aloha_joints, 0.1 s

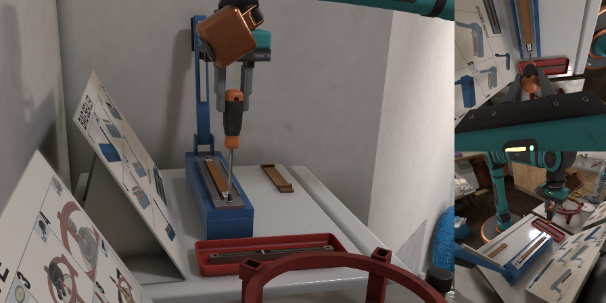R joints 17 6 78 0 95 -105, 684 -193 251, 1 0 -100, -100 4 -1, 31. Camera 975 570 429, -33 -89 -31, -94 34 2
[0.301, 0.105, 1.364, 0.001, 1.662, -1.829, 0.28]

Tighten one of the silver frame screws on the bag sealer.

[0.301, 0.106, 1.367, 0.000, 1.661, -1.727, 0.20]
